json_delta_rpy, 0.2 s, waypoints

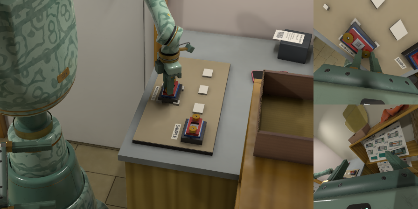R 407 -447 384, 80 60 -10, 52 -76 -37, 110. L 349 307 68, 0 0 -100, 70 -72 1, 23. Base. Camera 860 -967 1071, -31 72 -62, 92 40 1

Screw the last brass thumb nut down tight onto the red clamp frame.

{"right": {"position": {"x": -0.7, "y": 1.0, "z": 0.7}}, "left": {"position": {"x": 0.9, "y": 4.0, "z": -1.0}, "rotation": {"roll": 0.0, "pitch": 0.0, "yaw": -29.0}, "grip": 0.12}, "base": {"forward": 0.0, "left": 0.1, "turn_left": 0.0}}
